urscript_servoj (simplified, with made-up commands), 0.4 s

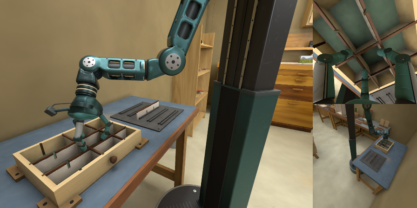R joints 6 13 80 36 -84 96, 484 16 900, 7 -6 -100, -25 -97 5, 70, tips 0 -43 152, 38 22 152, -37 21 152. Torso joints 841. Base. Camera 357 485 1174, -22 -92 -33, -97 23 -1
servoj([0.1019, 0.2299, 1.4020, 0.6367, -1.4698, 1.6776])
rq_move(135)
set_thumb([0.000, -0.043, 0.152])
set_index([0.038, 0.022, 0.152])
set_middle([-0.037, 0.021, 0.152])
set_torso([0.841])
set_base([0.000, 0.000, 0.0000])

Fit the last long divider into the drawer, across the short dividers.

servoj([0.2104, 0.0988, 1.6670, 0.6867, -1.5099, 1.6733])
rq_move(141)
set_thumb([0.000, -0.039, 0.152])
set_index([0.036, 0.021, 0.152])
set_middle([-0.035, 0.020, 0.153])
set_base([0.000, 0.000, -0.0001])
